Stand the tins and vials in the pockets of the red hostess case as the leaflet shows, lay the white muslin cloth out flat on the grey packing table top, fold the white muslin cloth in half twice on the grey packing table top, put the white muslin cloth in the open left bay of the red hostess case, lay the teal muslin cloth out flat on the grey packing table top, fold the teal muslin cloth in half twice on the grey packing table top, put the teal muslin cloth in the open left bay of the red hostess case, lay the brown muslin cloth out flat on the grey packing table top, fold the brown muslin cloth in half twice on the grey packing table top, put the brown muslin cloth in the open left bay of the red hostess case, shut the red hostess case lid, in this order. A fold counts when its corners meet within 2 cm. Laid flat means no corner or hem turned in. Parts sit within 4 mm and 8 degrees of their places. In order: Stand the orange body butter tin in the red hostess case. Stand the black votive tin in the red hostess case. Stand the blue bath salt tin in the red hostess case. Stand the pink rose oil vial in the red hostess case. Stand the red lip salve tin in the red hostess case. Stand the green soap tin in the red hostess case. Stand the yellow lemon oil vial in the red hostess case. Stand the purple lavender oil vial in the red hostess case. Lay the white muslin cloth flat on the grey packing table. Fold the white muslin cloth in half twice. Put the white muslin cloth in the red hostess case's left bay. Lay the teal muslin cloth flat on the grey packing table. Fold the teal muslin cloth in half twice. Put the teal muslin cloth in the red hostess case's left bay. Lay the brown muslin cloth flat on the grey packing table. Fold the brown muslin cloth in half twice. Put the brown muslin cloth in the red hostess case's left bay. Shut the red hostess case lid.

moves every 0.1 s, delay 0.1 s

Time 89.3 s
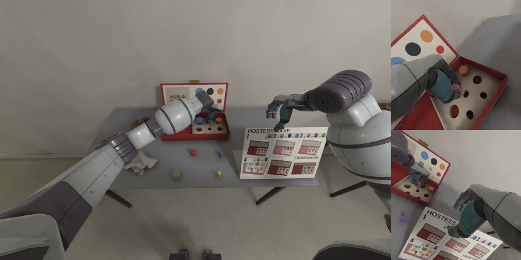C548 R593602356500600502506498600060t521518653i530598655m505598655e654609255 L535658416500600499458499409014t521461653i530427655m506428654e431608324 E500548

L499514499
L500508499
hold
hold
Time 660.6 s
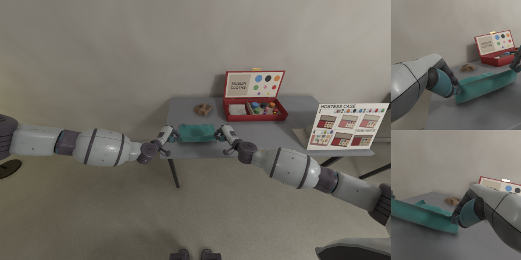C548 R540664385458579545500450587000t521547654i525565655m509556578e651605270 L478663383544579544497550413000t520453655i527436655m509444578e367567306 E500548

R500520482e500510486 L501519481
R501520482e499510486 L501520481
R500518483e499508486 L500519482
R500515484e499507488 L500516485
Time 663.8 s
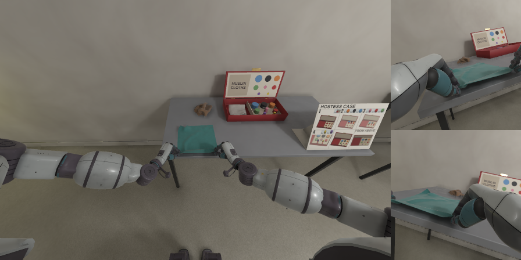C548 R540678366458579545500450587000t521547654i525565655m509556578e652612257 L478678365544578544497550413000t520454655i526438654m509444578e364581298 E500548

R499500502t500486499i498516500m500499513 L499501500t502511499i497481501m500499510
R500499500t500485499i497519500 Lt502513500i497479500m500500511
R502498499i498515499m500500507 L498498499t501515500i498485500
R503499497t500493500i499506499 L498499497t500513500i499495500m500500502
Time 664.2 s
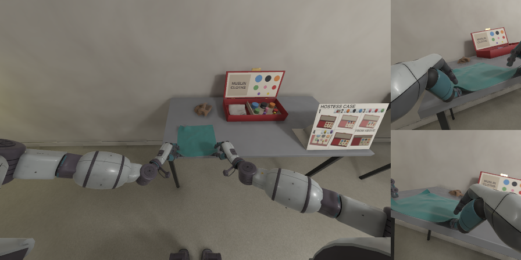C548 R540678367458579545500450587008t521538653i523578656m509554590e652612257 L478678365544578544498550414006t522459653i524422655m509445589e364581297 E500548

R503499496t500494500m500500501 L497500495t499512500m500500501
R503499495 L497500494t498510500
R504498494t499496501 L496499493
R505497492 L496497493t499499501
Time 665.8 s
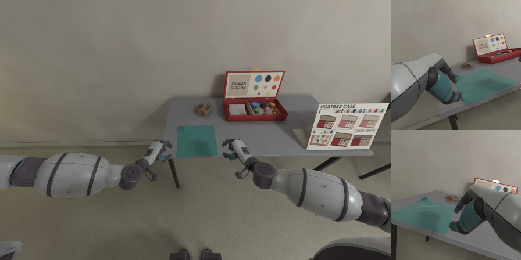C548 R549659357458579545500450587016t521532653i523584655m509555593e664595251 L470659355544578544498550413016t522468654i523416655m509445593e352569285 E500548

hold
hold
hold
L501499500
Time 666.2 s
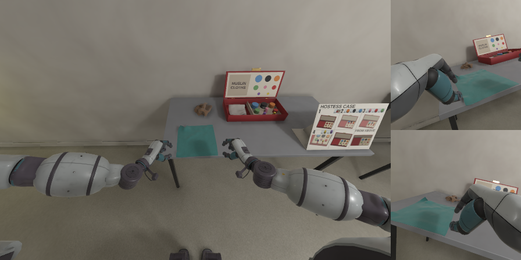C548 R549659357458579545500450587016t521532653i523584655m509555593e664595251 L470659355544578544498550413016t522468654i523416655m509445593e351569284 E500548

L505497502501502499500
L511494504502504497500
L517491505503505495500
L522488506504507494500e504508504
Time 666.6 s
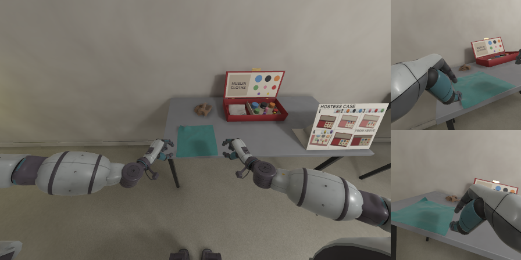C548 R549659357458579545500450587016t521532653i523584655m509555593e664595251 L473657356548576544496552415016t521468654i523416655m509445593e352569285 E500548

L527486506504509493500e505511503
L530483505505510492500e506512503
L533480505505511491500e507513504
L535481504505513491500e508515505
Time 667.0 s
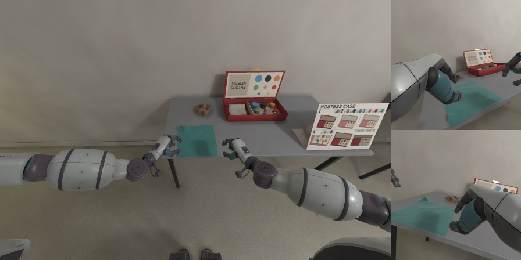C548 R549659357458579545500450587016t521532653i523584655m509555593e664595251 L486650358561568541491558419016t521468654i523416655m509445593e354573287 E500548

L536482503505515492500e508518504
L535481502505515492500e509519503
L534484501504515494500e510521503
L532486501504515496500e511522503
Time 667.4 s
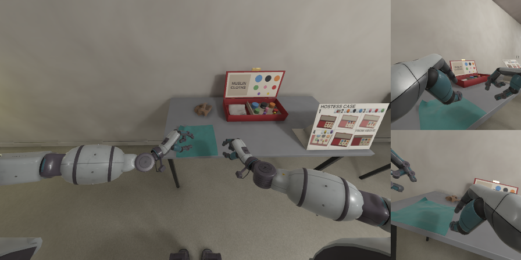C548 R549659357458579545500450587016t521532653i523584655m509555593e664595251 L502642358576558531481565426016t521468654i523416655m509445593e358580289 E500548

L529491502503514498500e512523502
L524495505502513500500e512524500
L519499508502511502500e513525499
L514505512501508504500e513525498
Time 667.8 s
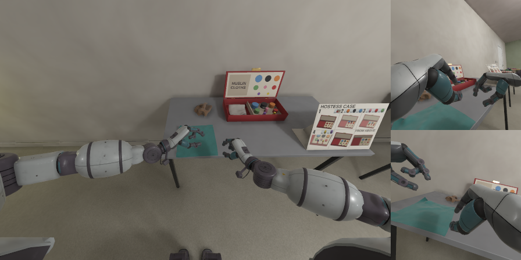C548 R549659357458579545500450587016t521532653i523584655m509555593e664595251 L514638359581556517467568434016t521468654i523416655m509445593e363589290 E500548

L509508517500504506500e513525497
L503510522499501508500e513525496
L498514526499498509500e513526494
L491516532498495509500e513526491
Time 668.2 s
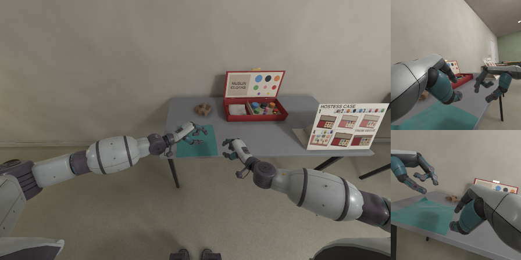C548 R549659357458579545500450587016t521532653i523584655m509555593e664595251 L517642367576564513457564436016t521468654i523416655m509445593e368599289 E500548

L485517534497492509500e513527489
L478519537497489510500e512527487
L474518537497487509500e512527486
L470516536497486508500e512526486
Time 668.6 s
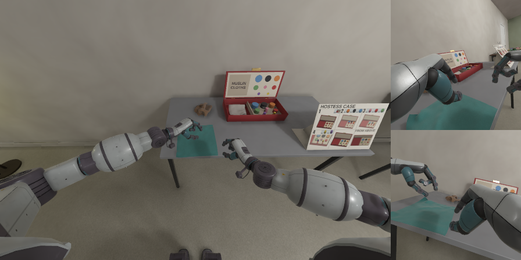C548 R549659357458579545500450587016t521532653i523584655m509555593e664595251 L511649380566573517456556430016t521468654i523416655m509445593e373609287 E500548

L468517533497485508500e511524486
L467516530497484507500e511522486
L467513527497484506500e510520487
L468513523498486505500e509518488
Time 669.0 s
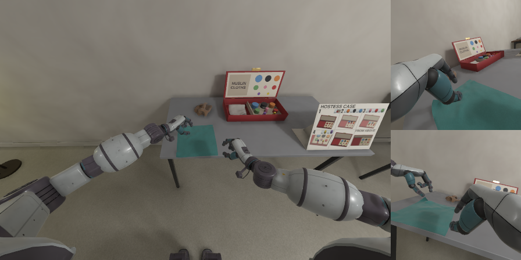C548 R549659357458579545500450587016t521532653i523584655m509555593e664595251 L496657397552581526468547417016t521468654i523416655m509445593e377617282 E500548

L471512519498487504500e508515489
L475508516499489503500e507512491
L480506511499491502500e506510493
L486506506499494502500
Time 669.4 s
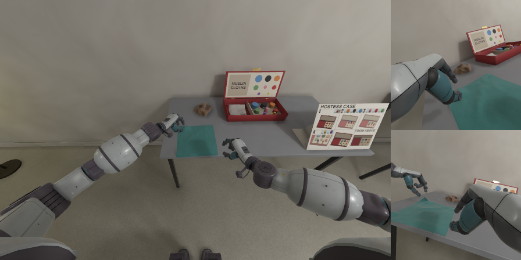C548 R549659357458579545500450587016t521532653i523584655m509555593e664595251 L483662405543584532481543412016t521468654i523416655m509445593e380622278 E500548

L493502504
L497500502501498501500
hold
L501501499500500500500
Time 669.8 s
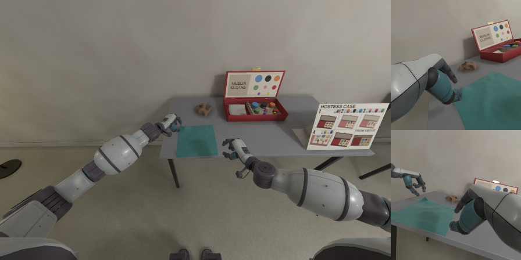C548 R549659357458579545500450587016t521532653i523584655m509555593e664595251 L480663407541585533485542411016t521468654i523416655m509445593e381624277 E500548

hold
L500500500499500500500
L501502501495500501500
L502502502491500503500
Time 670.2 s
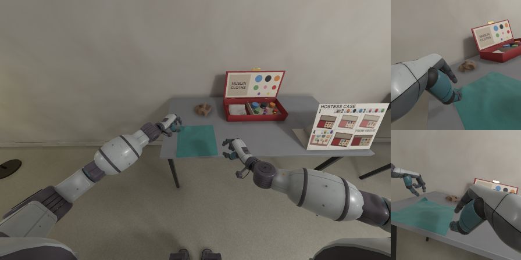C548 R549659357458579545500450587016t521532653i523584655m509555593e664595251 L480663407541586532485541410016t521468654i523416655m509445593e381624277 E500548

R500500500 L503503503489500503500
L502504503489500503500
L502504504489500503500
L502503504489500503500
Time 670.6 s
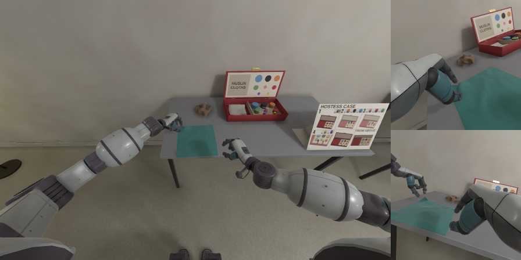C548 R549659357458579545500450587016t521532653i523584655m509555593e664595251 L481665407537591519484526405016t521468654i523416655m509445593e381619284 E500548

L501505504488500503500
L502506504488500503500
L502506505489500504500
L501506504489500504500
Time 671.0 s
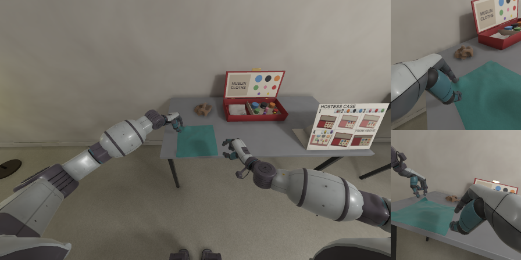C548 R549659357458579545500450587016t521532653i523584655m509555593e664595251 L482668408533595503483509402016t521468654i523416655m509445593e384614293 E500548

L500506505489500504500
L501508505489500504500e512490520
L501509505489500504500
L500509506489500504500
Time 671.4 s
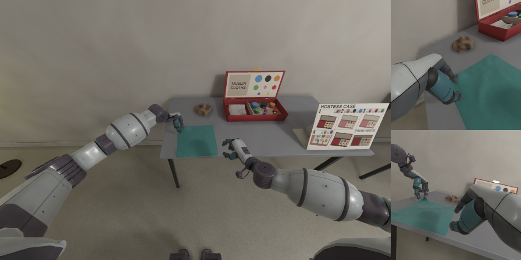C548 R549659357458579545500450587016t521532653i523584655m509555593e664595251 L482671410527596488483492402016t521468654i523416655m509445593e388611301 E500548

L500511506489501504500
L499511506490501503500
L497508507494500502500
L494506508
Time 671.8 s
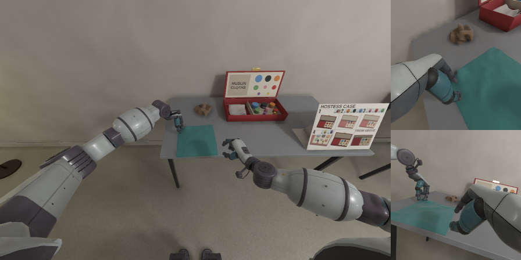C548 R549659357458579545500450587016t521532653i523584655m509555593e664595251 L481675411523594474483478404016t521468654i523416655m509445593e395608308 E500548

L492504508
L491504508
L491504508
L492503508
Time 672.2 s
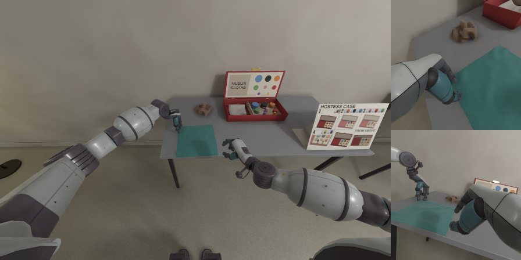C548 R549659357458579545500450587016t521532653i523584655m509555593e664595251 L478678415522594472483476404016t521468654i523416655m509445593e398608310 E500548

L493503507
L494503506
L495503505
L496502504
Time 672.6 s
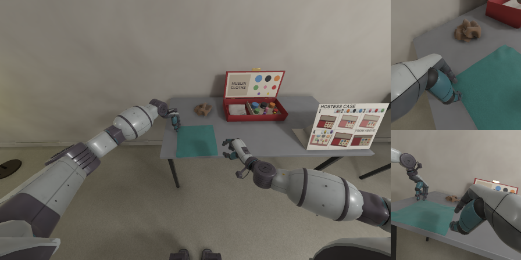C548 R549659357458579545500450587016t521532653i523584655m509555593e664595251 L475679418522594473483476404016t521468654i523418655m509445593e398608311 E500548

L497502505
L497502505i499497500
L498502504
L499501503
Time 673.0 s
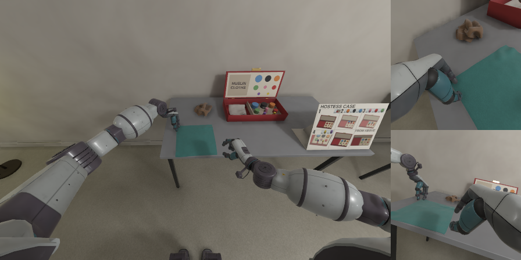C548 R549659357458579545500450587016t521532653i523584655m509555593e664595251 L474679420522594473483476404015t521468654i523419654m509445593e399607312 E500548

L499497501i499495501
L500491500i499495501
L500480498i499496501
L502471495i500501500e488488500
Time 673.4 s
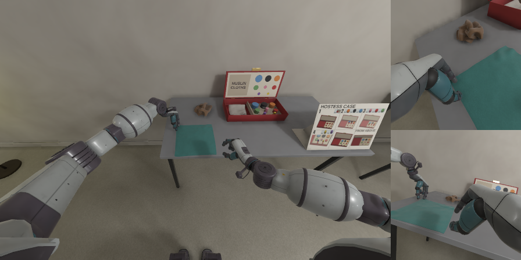C548 R549659357458579545500450587016t521532653i523584655m509555593e664595251 L473676420522594473484476404017t521467654i522415655m509445593e399607312 E500548

L502470489
L502475486
L502487490
L501495497
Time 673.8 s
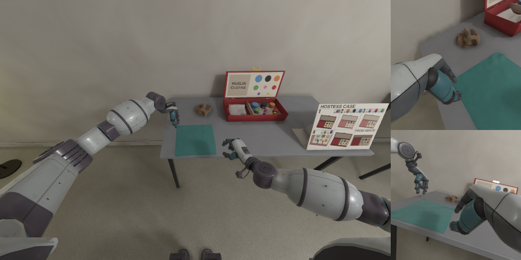C548 R549659357458579545500450587016t521532653i523584655m509555593e664595251 L474665416522594473484477404016t521467653i523416655m509445593e393603311 E500548

hold
hold
R499501500t500499500i500501500 L500499496501500499500t500501500i500499500
R497503500t500495500i499505500 L499498490504499499500t500505500i500496500
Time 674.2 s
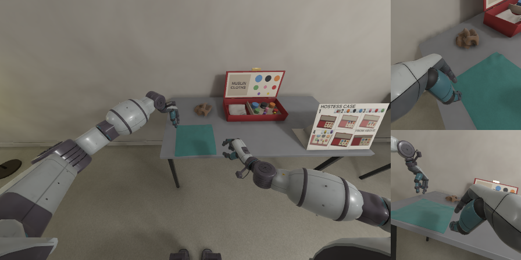C548 R549659357458579545500450587016t521532653i523584655m509555593e664595251 L474665416522594473484476404016t521467653i523416655m509445593e393603310 E500548

R495505500500500501500t500492500i499508500 L498498484507498498500t500508500i499493500
R493506500t500490500i499510500 L499497479509497496500t500510500i499490500
R492508501501499501500t500492500i499508500 L500497473511497495500t500508500
R492510501 L500498469512497495500
